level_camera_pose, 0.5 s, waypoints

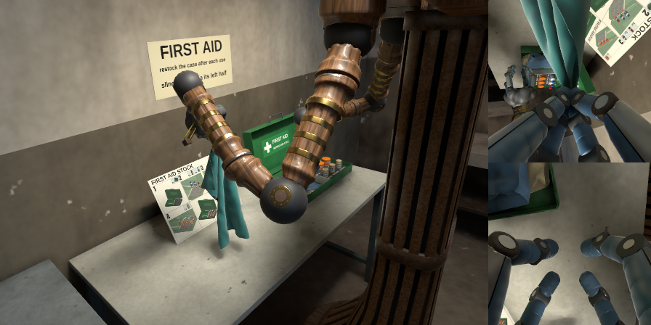R 233 680 1388, 0 100 0, -11 0 -99, 45, tips 0 -32 179, 32 0 179, 0 32 179, -32 0 179. L -118 371 1106, 16 75 64, -94 31 -13, 0, tips 0 9 181, 10 0 184, 1 -10 184, -9 0 183. Base. Camera 1678, -2 40 92, 100 5 0
R558670597500600500489500401045t500500500i500500500m500500500r500500500 L470593527516575564406531487000t500500500i500500500m500500500r500500500 B500500500

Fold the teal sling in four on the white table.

L474592529519574564406534489000t500471480i455500469m500545469r545500469
